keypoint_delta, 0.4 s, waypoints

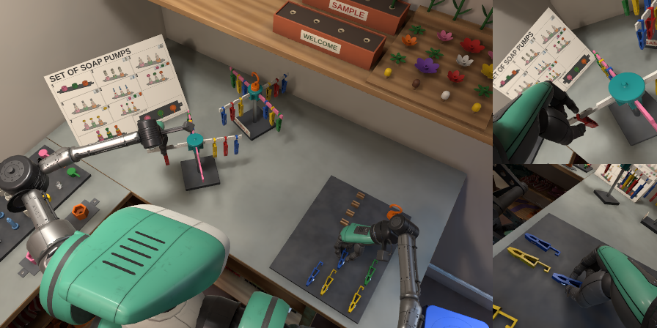R 286 1157 481, -14 96 -22, -85 0 52, 3, tips 15 33 124, 16 59 125, 7 45 63, -10 42 56, -22 42 51. L -262 996 770, 1 100 1, 27 1 -96, 10, tips 15 -29 125, 15 -65 126, 7 -43 70, -10 -41 63, -21 -39 57. Base. Camera 1181, 0 82 58, 100 0 0

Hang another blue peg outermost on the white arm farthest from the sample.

R491464501500501506507500501t502511496i502489496m500500500r500500500l501500500 L506465494510499493512501503t500500500i500500500m499499504r500500502l501500502 B500500500
